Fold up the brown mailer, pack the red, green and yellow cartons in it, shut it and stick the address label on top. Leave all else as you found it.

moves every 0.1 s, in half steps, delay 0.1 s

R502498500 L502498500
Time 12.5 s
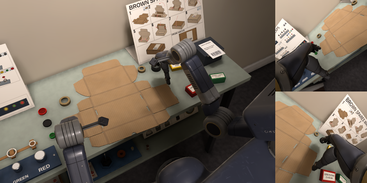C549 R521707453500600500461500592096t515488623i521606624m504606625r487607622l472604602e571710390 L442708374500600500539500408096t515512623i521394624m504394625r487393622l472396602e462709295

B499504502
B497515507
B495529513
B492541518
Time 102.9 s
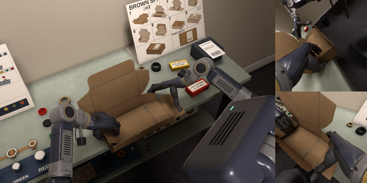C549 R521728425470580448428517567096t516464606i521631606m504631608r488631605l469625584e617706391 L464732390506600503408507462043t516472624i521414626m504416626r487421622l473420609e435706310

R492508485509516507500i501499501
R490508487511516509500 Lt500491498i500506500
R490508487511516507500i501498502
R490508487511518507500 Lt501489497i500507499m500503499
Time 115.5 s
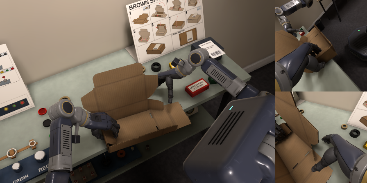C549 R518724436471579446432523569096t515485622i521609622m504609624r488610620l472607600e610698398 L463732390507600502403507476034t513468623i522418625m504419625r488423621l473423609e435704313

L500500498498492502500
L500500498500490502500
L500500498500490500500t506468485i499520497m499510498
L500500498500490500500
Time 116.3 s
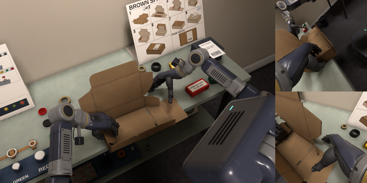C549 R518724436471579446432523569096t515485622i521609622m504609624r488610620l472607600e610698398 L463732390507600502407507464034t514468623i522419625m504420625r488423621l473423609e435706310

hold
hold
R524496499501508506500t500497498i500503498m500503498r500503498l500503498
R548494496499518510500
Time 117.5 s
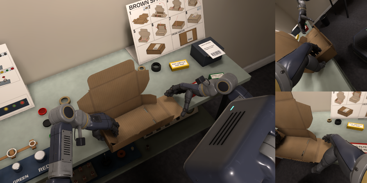C549 R533727424440574471464508593096t515482620i521612621m504612622r488613618l471610598e628720366 L463732390506600503408507462034t516468623i522418625m503420625r488424621l473423609e435706310

R475508477508526503500e482532468
R469506482508520501500
R474502499
R477500513502504500500
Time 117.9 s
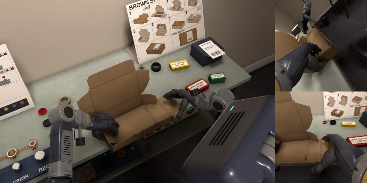C549 R527728421434574487481500598096t515482620i521612621m504612622r488613618l471610598e624726362 L463732390506600503408507462034t516468623i522418625m503420625r488424621l473423609e435706310

R480500521502500500500
R483500522500496502500
R480500521499490504500
R476500517499486506500 Li499522496m501508499r500504500
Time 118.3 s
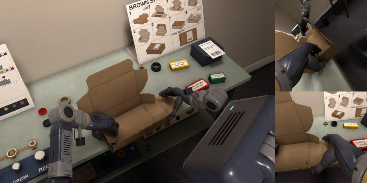C549 R523728426434574486480500598096t515482619i521612621m504612622r488613618l471610598e622724368 L463732390506600503408507462034t517468623i522418625m503420625r488425621l473423609e435706310

R473500513497484508500
R473502509495482507500
R475502507495482507500 Lt501468484r500501500
R474502505495480505500
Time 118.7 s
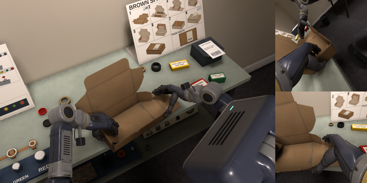C549 R517729428433570475466502594096t515481619i521612621m504612622r488613618l472610598e620721374 L463732390506600503408507461033t519468623i521418625m504421625r488427621l473423609e435706310

R476502501494478503500
R477502497494478503500e488480534
R481500494496476500500 Lt499468485
R485500492498476500500
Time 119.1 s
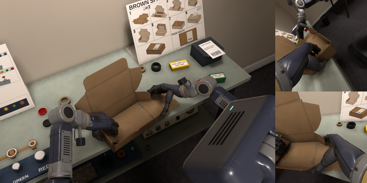C549 R512729428436567462453505588096t514481619i521612621m504612622r488613618l472610598e618718380 L463732390506600503408507461033t519467623i521418625m504421625r488427621l473423609e435706309

R485500492498476500500
R487500492500476498500t502501500
R491500493500484498500 Lt498468485
Rt502500500i501499500
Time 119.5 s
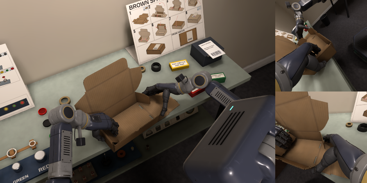C549 R509729427446567449435507576096t515482619i520613620m504612622r488613618l472610598e614714386 L463732390506600503408507461033t519467623i521418625m504421625r488427621l473423609e435706309

Rt502500501
Lt497468485
Ri502498501 L502500498500500500500t498476490i500517498m501505499
L502496498503498494500t499491498i500506500m500502500
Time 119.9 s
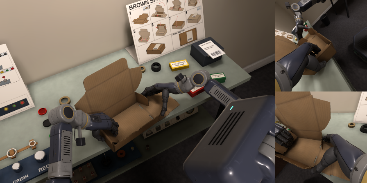C549 R509729426447567448435507576096t516480619i520613620m504612622r488613618l472610598e614714386 L463732390506600503408507461033t519468623i520418625m504421625r488427621l473423609e435707309

L502492498506498487500t500501500i500499500m500499500r500499500l500499500
Rt501502501 L502490500508496485500t500501500i500497500m500498500r500498500l500497500
L502488500508494483500t500502499i500496500m500496500r500496500l500496500e502510488
Rt500502500 L502488500508494483500t500500499i500496500m500496500
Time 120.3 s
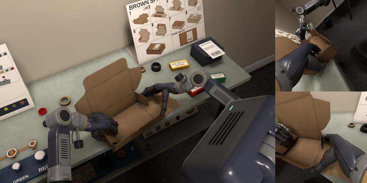C549 R509729426447567448435507576096t516481620i521613620m504612622r488613618l472610598e614714386 L464731390516598508411517459041t519473624i520416625m504419625r488425621l473421609e436710306

Rt500502500i501498501 L502488498508494485500i500498500l500499500
Rt500502500 L502490498508494485500r500499500l500501500
L502490500508494485500t499495499
Rt500501500i501497501 L504490500508496483500t495502500i501505500m501505500l499500500
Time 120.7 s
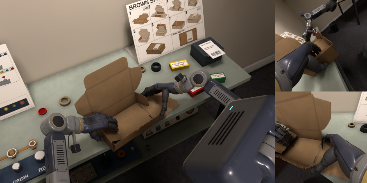C549 R509729426447567448435507576096t516482620i521613620m504612622r488613618l472610598e614714386 L464729390527595515416531456048t520477624i520413625m503416625r488422621l473420609e437714303

L504488498510496483500t495502500l500499500
L504490498508494483500t496502500i500505500m500505500
Rt500499500 L502490500508494485500t498501500i500505500m500499500
Ri500499501r500498501l500498502 L502494500505496491500t499496500i500502500m500501500l500502500
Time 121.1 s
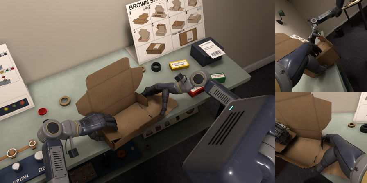C549 R509729426447567448435507576096t515483619i521612620m504612622r488613618l472610598e614714386 L465727391537591521421542455049t516483625i521418625m504420625r488422621l473419609e439717301

Rt500504501i500498501m500499500r500495503l500495503 Lt500488498i500503500m500502499r500501500
Rt500506502i500497501 Lt501479496i500506500m500505499r500502500l500502500
Rt500506502i500496501m500498501r500496502l500497502 Lt502475495i500509499m500506499r500503500
Rt501505502m500498501 Lt500485497i500506499m500503499r500502500
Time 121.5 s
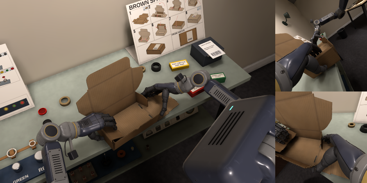C549 R509729426447567448435507576096t514485620i521612620m504611622r488609621l472603603e614714386 L465726391540589523424546455041t516478624i521421625m504423625r488423621l473421609e440718300

Lt499493499m500503500l500504500
Rt501500500 Lt498499500i500504500r500501500l500505500
Ri501498501r500499500 Lt498501501i500502500
Rt500497499i501499501 Lt498502500i500501500
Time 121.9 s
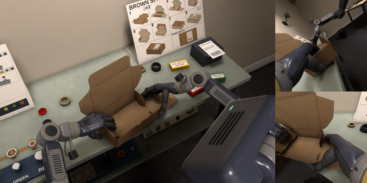C549 R509729426447567448435507576096t515488622i520611621m504610623r488607621l472604602e614714386 L465726391540589523424546455032t517473623i521425625m504426624r488425621l473426609e440718300

Rt500497499m500501500 Lt498501500i500499500m500499500
Ri501500500 Lt499500500
Rt500498500 Lt499499500i500499500
Ri501500500m500502499r500506498l500503498 Lt499499500
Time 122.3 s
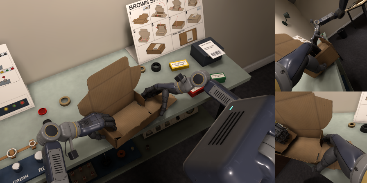C549 R509729426447567448435507576096t515485620i520611621m504610623r488606621l472604602e614714386 L465726391540589523424546455038t516477624i521423625m504426625r488425621l473426609e440718300

Rt500499500r500507497l500506496 Lm500499501
Lt500499500
hold
hold
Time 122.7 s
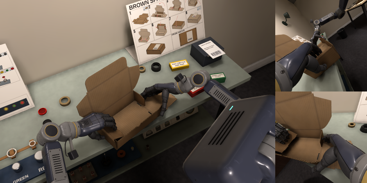C549 R509729426447567448435507576096t515483620i521612620m504612622r488613619l472609599e614714386 L465726391540589523424546455041t516479624i521422625m504424625r488425621l473426609e440718300

hold
hold
R499500494502504498500 L502502498500496500500
R497500492505510495500 L504504498500492500500
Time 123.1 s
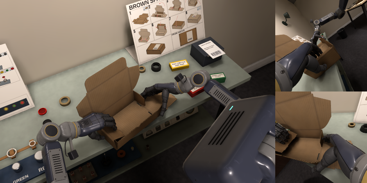C549 R509729426447567448435507576096t515483620i521612620m504612622r488613618l472610598e614714386 L465726391540589524424546454041t516479625i521422625m504424626r488425621l473426609e441718300

R497500492505512493500m500498501r500493503l500494504 L504504498502492500500
R497500492505512493500 L504504498502492500500
R495502493505512493500m500499501e506492503 L502506500500490500500
R493502493505510493500 L504504500500492500500
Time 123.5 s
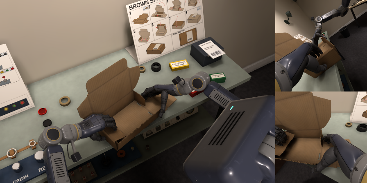C549 R508730425445571456443507582096t515482620i521612620m504611623r488607621l472605602e616713386 L466727391538588527427547450041t516480625i521423625m504424626r488425621l473426609e443721297

R492500497505510493500 L504502498500496500500
R492500497503510496500 L502502498500498500500
R496498497502508498500
hold
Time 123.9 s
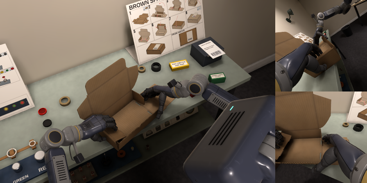C549 R507730425445575463450506586096t514482620i521612620m504611623r488606621l472604602e616713386 L466728391537588528429547447041t516479624i521422625m504424626r488425621l473426609e443722296

hold
R500502498498500502500
R500504498497500506500
R500506498497500508500
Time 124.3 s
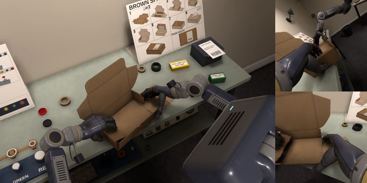C549 R506730425444574463451507587096t514482620i521612620m504611623r488606621l472604602e616713386 L466728391537588528429547447041t516479624i521422625m504424626r488425621l473426609e443722296

R500506498495500509500
R502506500495500507500
R502508500495500507500
hold
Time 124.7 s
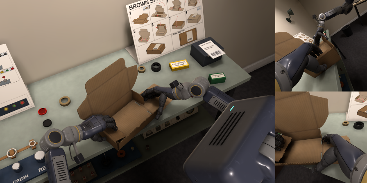C549 R506731425440570461451506587096t515482620i521612621m504611623r489607621l472604602e616716383 L466728391537588528429547447041t516479624i521422625m504424626r488425621l473426609e443722296

hold
hold
Rt500508503i500494503
Rt501509504i501494503
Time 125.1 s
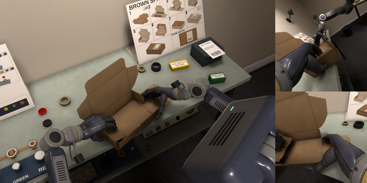C549 R507731425438568461451505587096t515484621i521612621m504611623r490606621l472604602e616717382 L466728391537588528429547447041t516479624i521422625m504424626r488425621l473426609e443722296

Rt501507503i501494503
Rt500501501i501493503
Rt500498500i501493503
Ri500493503r498501500
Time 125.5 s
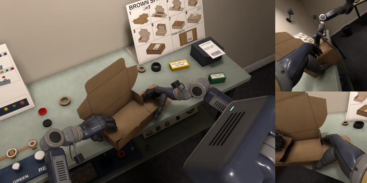C549 R507731425438568461451505587096t515487623i522605624m504611623r490606621l472604602e616717382 L466728391537588528429547447041t516479624i521422625m504424626r488425621l473426609e443722296

Rt501500500i499493502r498502500
Ri499501499
Ri499507497
Ri499507498r498501500
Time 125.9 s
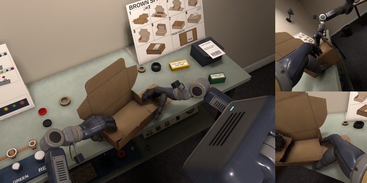C549 R507731425438568461451505587096t516487623i521599626m504611623r490607621l472604602e616717382 L466728391537588528429547447041t516479624i521422625m504424626r488425621l473426609e443722296

Ri499507498r498500500
Ri501507497
Rt499500500i502507497
Ri504507497r498499501
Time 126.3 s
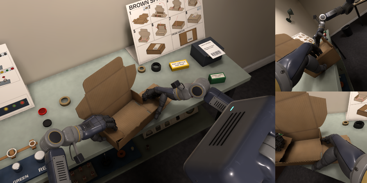C549 R507731425438568461451505587096t516487623i520606624m504611623r490608621l472604602e616717382 L466728391537588528429547447041t516479624i521422625m504424626r488425621l473426609e443722296

hold
Ri501508496m500511497
hold
Ri499507497m500509498
Rt501501500i499507497m500506499
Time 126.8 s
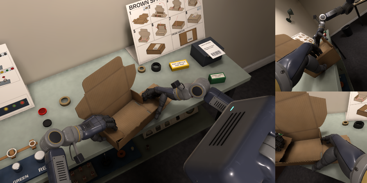C549 R507731425438568461451505587096t515486622i522610622m504619621r490607621l472604602e616717382 L466728391537588528429547447041t516479624i521422625m504424626r488425621l473426609e443722296

Ri500507497m500505500
Ri501506496m500505499
Ri502506496m500505498
hold
